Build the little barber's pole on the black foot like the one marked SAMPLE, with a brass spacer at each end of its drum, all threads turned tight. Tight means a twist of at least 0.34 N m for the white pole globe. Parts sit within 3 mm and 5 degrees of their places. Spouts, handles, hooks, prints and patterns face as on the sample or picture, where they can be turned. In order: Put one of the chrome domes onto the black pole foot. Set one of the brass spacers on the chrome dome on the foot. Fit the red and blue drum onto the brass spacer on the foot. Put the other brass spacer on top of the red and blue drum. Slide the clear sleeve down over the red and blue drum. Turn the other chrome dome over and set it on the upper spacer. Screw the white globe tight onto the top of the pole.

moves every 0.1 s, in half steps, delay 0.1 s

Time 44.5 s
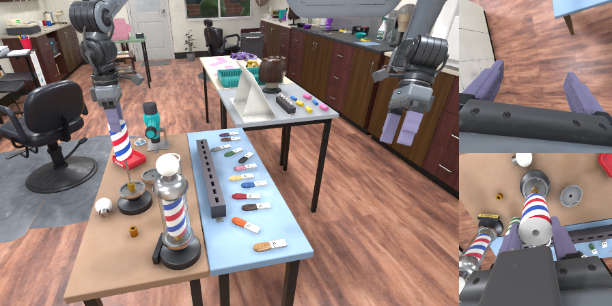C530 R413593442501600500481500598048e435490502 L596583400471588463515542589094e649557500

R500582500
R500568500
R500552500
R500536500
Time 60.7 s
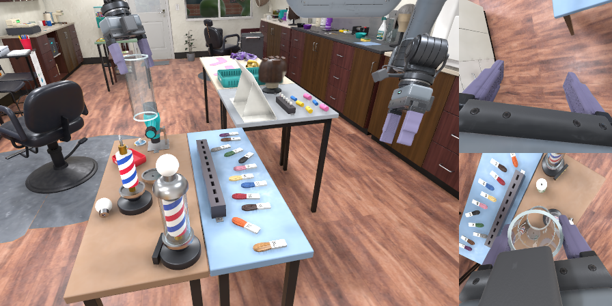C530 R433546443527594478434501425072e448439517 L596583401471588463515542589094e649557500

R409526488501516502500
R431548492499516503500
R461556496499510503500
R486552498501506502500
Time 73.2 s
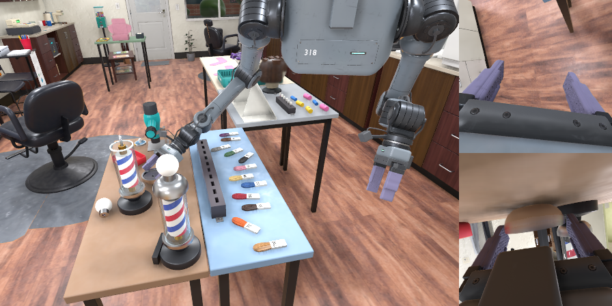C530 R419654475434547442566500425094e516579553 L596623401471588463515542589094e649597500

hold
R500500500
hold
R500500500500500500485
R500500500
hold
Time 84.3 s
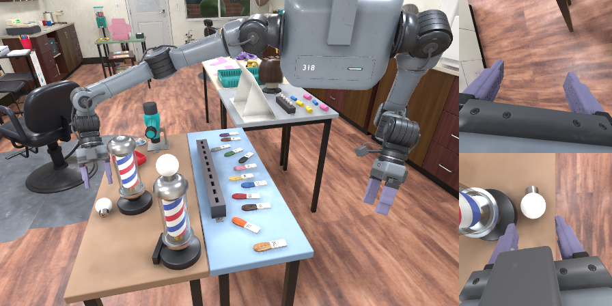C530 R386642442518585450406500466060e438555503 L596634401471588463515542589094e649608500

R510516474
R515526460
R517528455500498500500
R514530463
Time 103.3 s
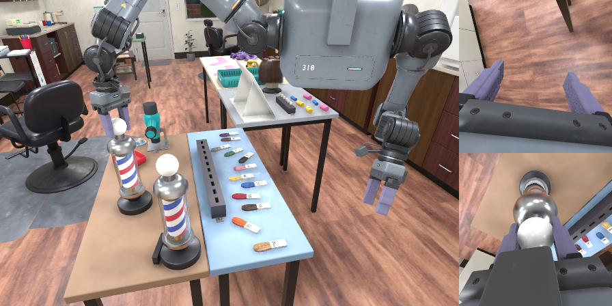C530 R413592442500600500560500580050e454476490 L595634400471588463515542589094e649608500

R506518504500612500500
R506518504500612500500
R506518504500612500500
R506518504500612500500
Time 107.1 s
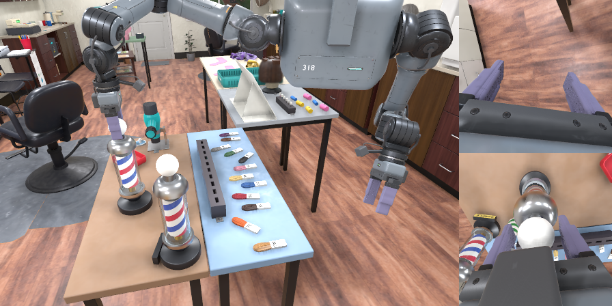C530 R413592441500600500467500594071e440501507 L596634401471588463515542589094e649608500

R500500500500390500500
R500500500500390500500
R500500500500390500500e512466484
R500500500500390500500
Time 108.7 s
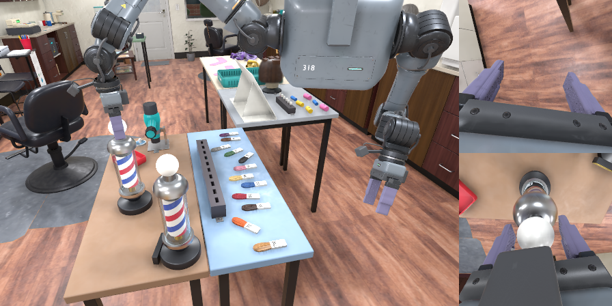C530 R413592441500600500552500415071e453477490 L596634400471588463515542589094e649608500

R500500500500390500500e498502505
R500500500500390500500e498502505
R500500500500390500500e500500500
R500500500500390500500e500500500
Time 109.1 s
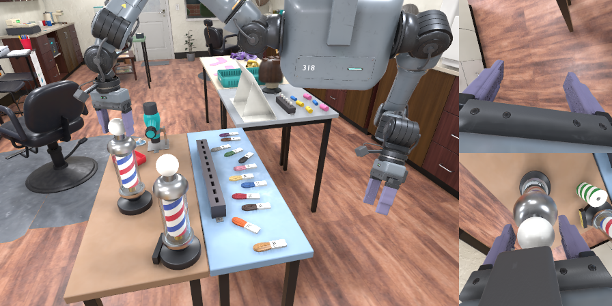C530 R413592441500600500598500482071e453477491 L596634401471588463515542589094e649608500

R500500500500390500500e503498497
R500500500500390500500e503498497
R500500500500388500500e498502501
R500500500500388500500
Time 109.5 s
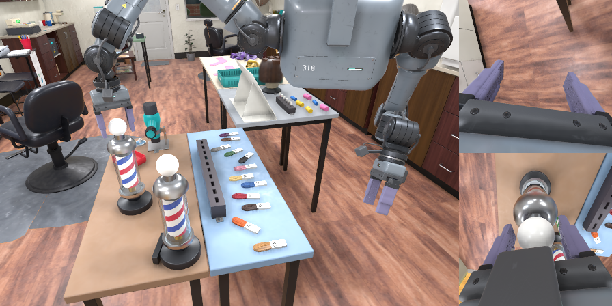C530 R413592442500600500572500569071e453476490 L596634401471588463515542589094e649608500

R500500500500390500500
R500500500502390499500
R500500500500398500500
R500500500500436500500
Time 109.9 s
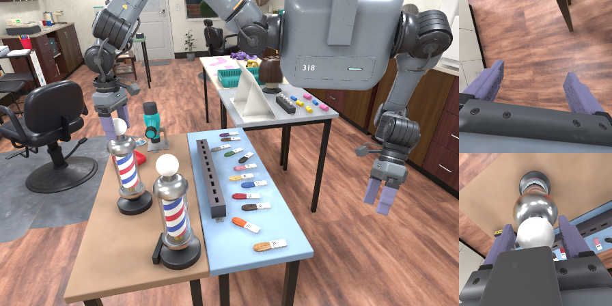C530 R413592441500600500508500600071e456473485 L596634401471588463515542589094e649608500

hold
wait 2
R500500500500500500474
hold
hold
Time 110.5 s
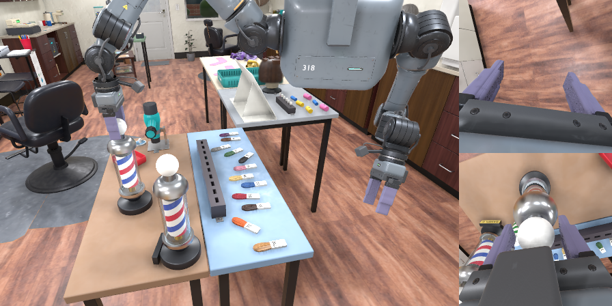C530 R413592441500600500489500599071e458472483 L596634401471588463515542589094e649608500

hold
hold
hold
hold
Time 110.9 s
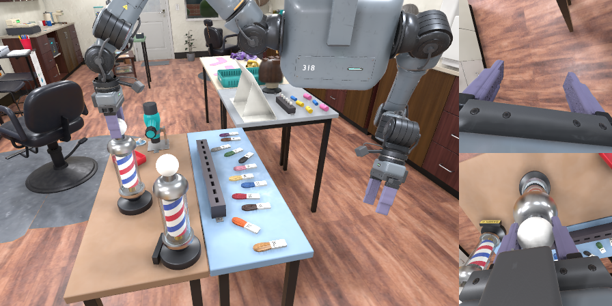C530 R413592442500600500489500599050e458472483 L596634401471588463515542589094e649608500

hold
R500502500500526500500
R503508501500570500500
R503514503500600500500
R504516505500610500500
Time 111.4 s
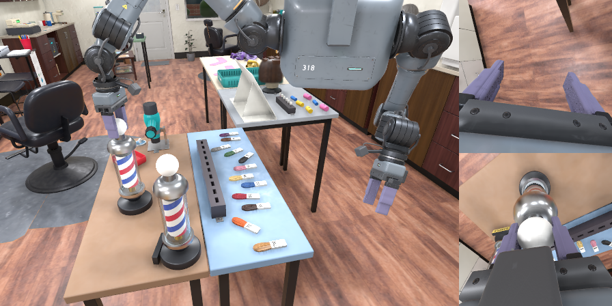C530 R413592441500600500523500597050e457473485 L596634400471588463515542589094e649608500

R506518504500612500500
R506518504500612500500
R506518504500612500500
R504518505500612500500
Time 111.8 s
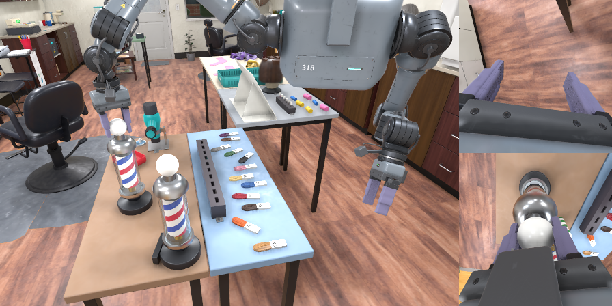C530 R413592441500600500588500548050e452478492 L595634400471588463515542589094e649608500

R504518505500612500500
R504518505500612500500
R506518504500612500500
R506518504500612500500
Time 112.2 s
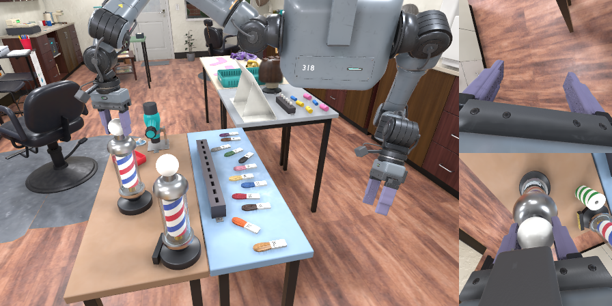C530 R413592441500600500594500467050e448484498 L595634400471588463515542589094e649608500

R504518505500612500500
R504518505500612500500
R504518505500612500500
R506518504500612500500
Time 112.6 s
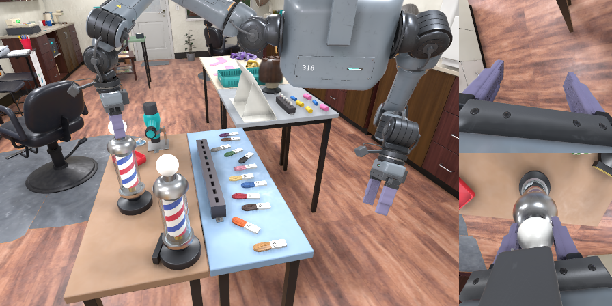C530 R413592441500600500538500408050e444491503 L596634400471588463515542589094e649608500

R506518504500612500500
R506518504500612500500
R506518504499612498500
R506518504499612498500e495512502
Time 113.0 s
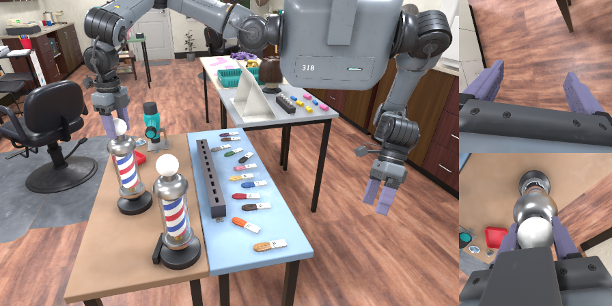C530 R413592441499600500456500410050e441498506 L595634400471588463515542589094e649608500

R506518504499612498500e499502498
R506518504500612500500e499500498
R506518504500612500500e496510502
R506518504500612500500e498504501
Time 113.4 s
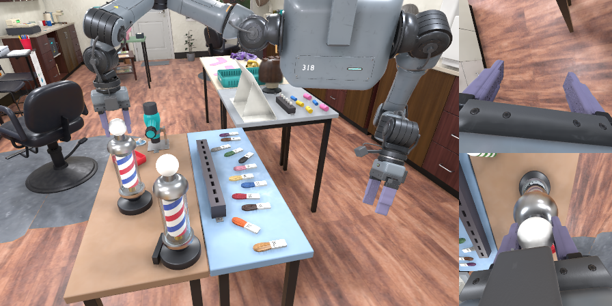C530 R413592442500600500404500473050e441499506 L595634400471588463515542589094e649608500

R506518504500612500500e496510502
R506518504500612500500e498506501
R506518504500612500500e497510503
R506518504500612500500e498506501
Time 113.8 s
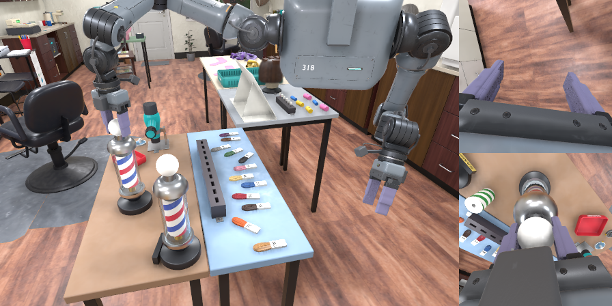C530 R413592442500600500415500553050e441499506 L595634400471588463515542589094e649608500

R503514503500612500500e498504501
R501504502499610498500e495514502
R500500500499586498500
R500500500499542498500
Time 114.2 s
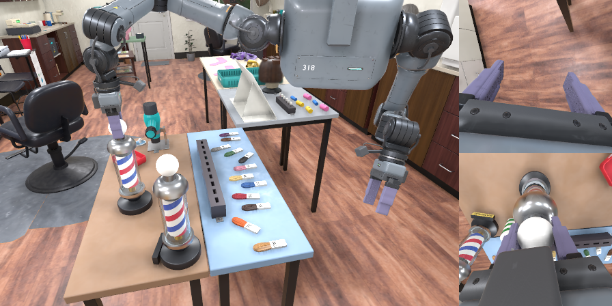C530 R413593441500600500481500598050e440501506 L596634400471588463515542589094e649608500

hold
hold
R500500500500500500521
hold
hold
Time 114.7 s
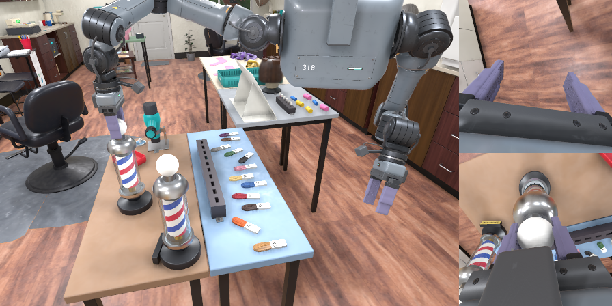C530 R413593441500600500491500600050e440502507 L596634401471588463515542589094e649608500

hold
hold
hold
R500500500500494500500
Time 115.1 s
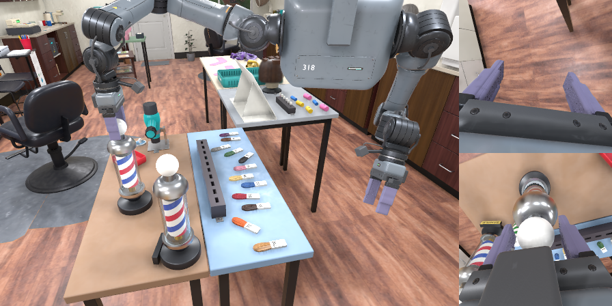C530 R413592442500600500491500600071e440502507 L596634401471588463515542589094e649608500

R500500500500454500500
R500500500500412500500
R500500500500394500500e511468486
R500500500500390500500
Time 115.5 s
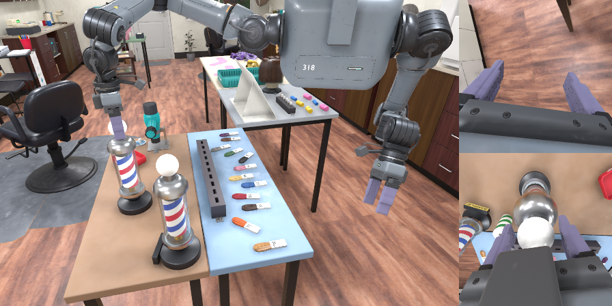C530 R413592441500600500449500586071e441500506 L596634401471588463515542589094e649608500

R500500500500390500500
R500500500500390500500
R500500500500390500500e514468483
R500500500500390500500
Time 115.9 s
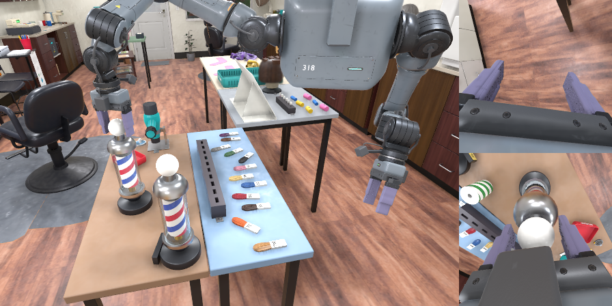C530 R413592441500600500402500520071e443493503 L596634401471588463515542589094e649608500

R500500500500388500500
R500500500500388500500
R500500500500390500500e518468477
R500500500500390500500
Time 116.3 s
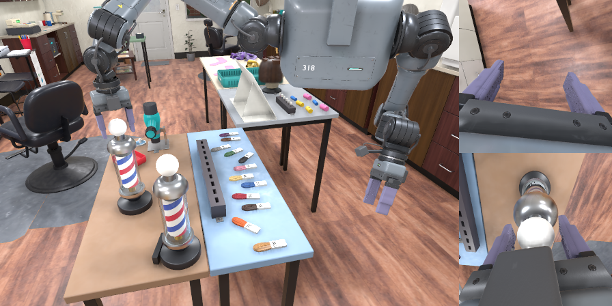C530 R413592441500600500427500432071e448485498 L596634401471588463515542589094e649608500

R498500501500390500500
R500500500500390500500
R500500500500390500500e521470473
R500500500500390500500
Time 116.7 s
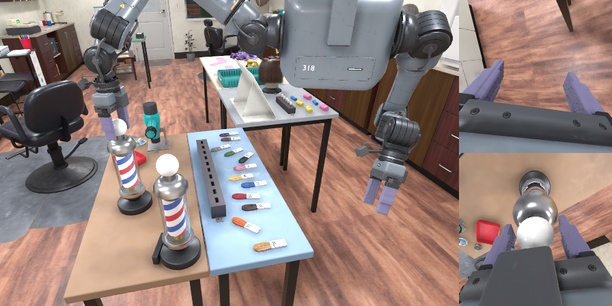C530 R413592441500600500492500400071e451480494 L596634401471588463515542589094e649608500

R500500500500390500500e510486487
R500500500500390500500e501498502
R500500500498390501500e503498501
R500500500500390500500e503498501
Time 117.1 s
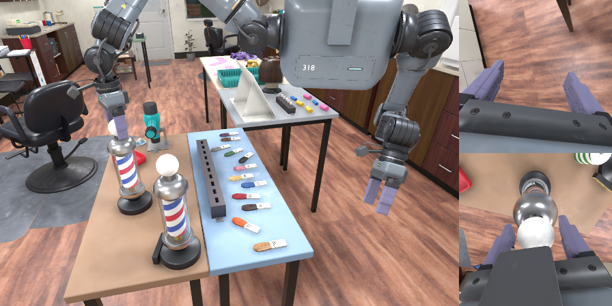C530 R413592441500600500569500427071e453477490 L596634401471588463515542589094e649608500

R500500500500390500500e500500500
R500500500500390500500e499498498
R500500500500388500500e500500500
R500500500500388500500e497504503
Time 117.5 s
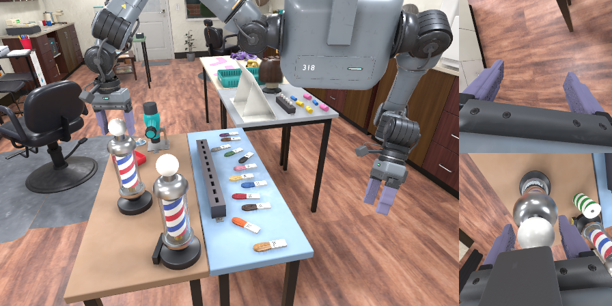C530 R413592442500600500600500502071e453476490 L596634401471588463515542589094e649608500

R500500500500390500500e501500497
R500500500500390500500e501498497
R500500500500390500500
R500500500500390500500
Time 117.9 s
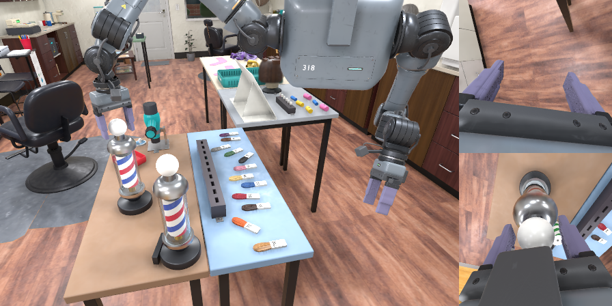C530 R413593441500600500565500576071e453476490 L596634401471588463515542589094e649608500

R500500500500390500500
R500500500500398500500
R500500500500436500500
R500500500500478500500
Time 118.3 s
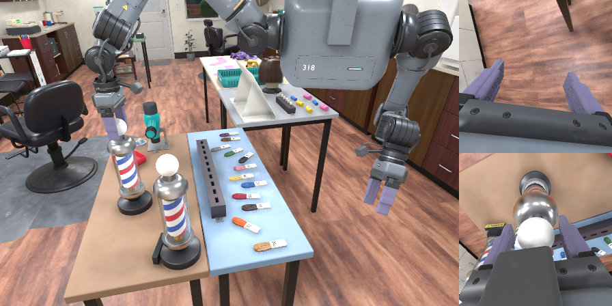C530 R413592441500600500491500600071e458472483 L596634401471588463515542589094e649608500

hold
hold
R500500500500500500474
hold
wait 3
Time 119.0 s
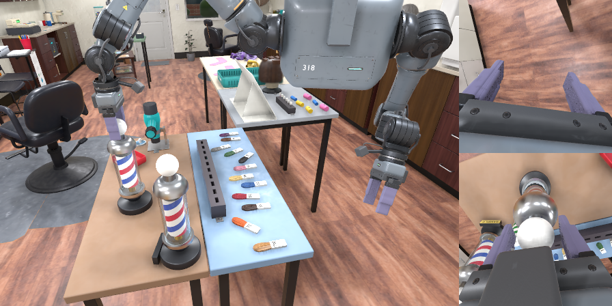C530 R413593442500600500489500599065e458472483 L596634401471588463515542589094e649608500

hold
hold
hold
R501502502500526500494
R503508503500570500500
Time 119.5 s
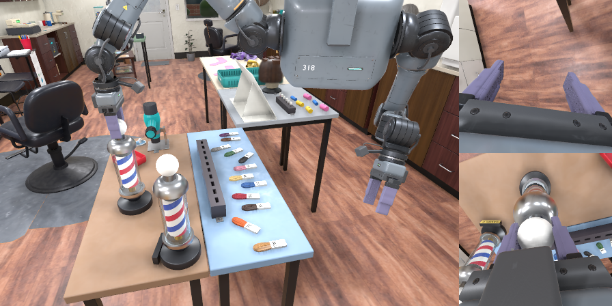C530 R413592441500600500489500599050e458472483 L596634401471588463515542589094e649608500

R503512503500600500500
R506516504500610500500
R506518504500612500500
R506518504499612498500
